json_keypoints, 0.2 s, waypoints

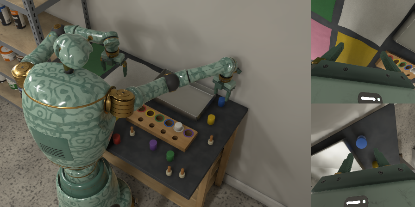R 506 -605 92, -2 0 -100, -42 -91 1, 61. L 410 -39 160, 0 0 -100, 0 -100 0, 110. Base. Camera -770 -722 1413, 62 24 -75, 36 -93 0
{"right": {"points": [508.3, -605.2, 211.7, 523.1, -568.2, 91.4, 489.2, -642.1, 92.0]}, "left": {"points": [410.0, -38.9, 279.5, 409.9, -104.0, 159.6, 409.5, 26.0, 159.5]}, "base": [0.0, 0.0, 0.000]}

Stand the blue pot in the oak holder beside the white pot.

{"right": {"points": [511.1, -607.8, 200.0, 527.8, -571.1, 79.9, 493.7, -644.9, 80.1]}, "left": {"points": [409.9, -38.8, 279.6, 409.8, -103.9, 159.6, 409.4, 26.1, 159.5]}}
